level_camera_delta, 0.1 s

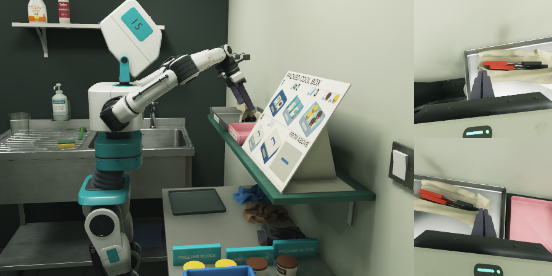R 191 267 1645, 49 87 7, 14 0 -99, 2. L 166 274 1884, 48 87 7, 14 0 -99, 2. Base. Camera 673, 0 24 97, 100 -1 0

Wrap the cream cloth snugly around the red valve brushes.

R498496500501500495498 L499497500500501495499 B500500500
